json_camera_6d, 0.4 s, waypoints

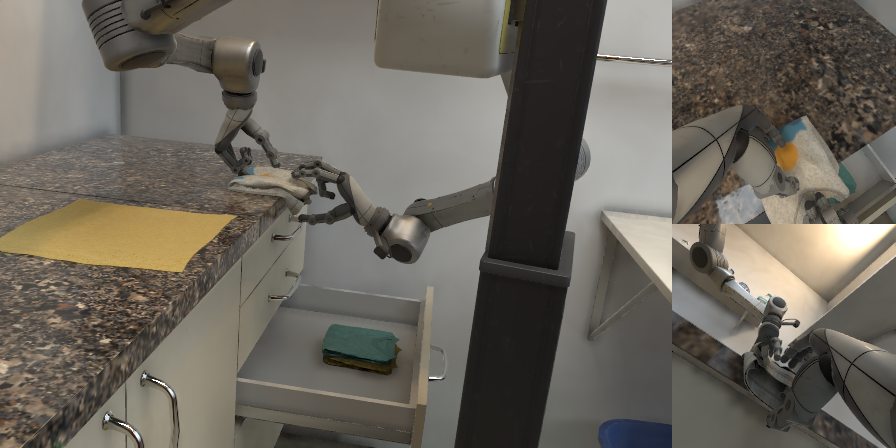R -69 -56 1368, -98 5 18, -9 -96 -26, 77, tips 11 4 134, 25 97 136, 7 97 135, -11 43 72. L -152 -112 1358, 55 74 40, 83 -41 -38, 33, tips 13 -17 134, 16 -84 136, 7 -47 80, -11 -44 71. Base. Camera 742, 8 -96 -28
{"right": {"position": [-0.069, -0.056, 1.368], "rotation": [-0.158, 0.272, -0.949, -0.091, -0.961, -0.261], "gripper": 0.077, "thumb": [0.011, 0.004, 0.134], "index": [0.025, 0.097, 0.136], "middle": [0.007, 0.097, 0.135], "ring": [-0.011, 0.043, 0.072]}, "left": {"position": [-0.152, -0.112, 1.358], "rotation": [0.118, -0.540, 0.834, 0.829, -0.409, -0.381], "gripper": 0.033, "thumb": [0.013, -0.017, 0.134], "index": [0.016, -0.084, 0.136], "middle": [0.007, -0.047, 0.080], "ring": [-0.011, -0.044, 0.071]}, "base": [0.000, 0.000, 0.000]}

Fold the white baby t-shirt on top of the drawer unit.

{"right": {"position": [-0.073, -0.056, 1.368], "rotation": [-0.158, 0.271, -0.950, -0.092, -0.961, -0.259], "gripper": 0.077, "thumb": [0.011, 0.004, 0.134], "index": [0.025, 0.098, 0.135], "middle": [0.007, 0.098, 0.135], "ring": [-0.011, 0.043, 0.071]}, "left": {"position": [-0.152, -0.112, 1.358], "rotation": [0.117, -0.539, 0.834, 0.829, -0.409, -0.381], "gripper": 0.033, "thumb": [0.013, -0.016, 0.135], "index": [0.016, -0.085, 0.135], "middle": [0.007, -0.048, 0.080], "ring": [-0.011, -0.044, 0.072]}, "base": [0.000, 0.000, 0.000]}
